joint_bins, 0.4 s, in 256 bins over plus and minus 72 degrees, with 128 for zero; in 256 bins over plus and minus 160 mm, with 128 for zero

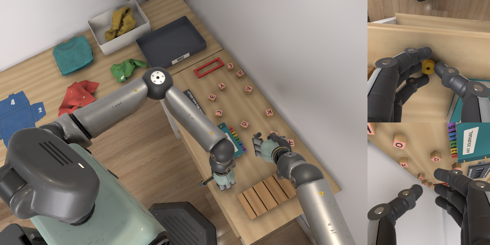R joints 96 59 -109 115 -34 -3 -3, 574 -139 972, 39 55 -74, -82 57 -2, 16, tips 0 -18 145, 23 16 146, 0 16 146, -23 16 147. L joints 86 -5 -111 94 -70 -5 79, 394 -85 817, 0 0 -100, 33 94 0, 16, tips 0 17 144, 23 -5 145, 0 -17 146, -23 -5 145. Torso joints 749. Base. Camera 191 -289 1892, 24 41 -88, 68 -72 -15

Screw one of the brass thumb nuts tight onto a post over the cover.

128 128 128 128 128 128 128 32 128 128 128 128 128 128 128 128 128 128 128 128 129 128 129 129 127 129 128 2 128 128 128 128 128 128 128 128 128 128 128 128 128 128 128 128
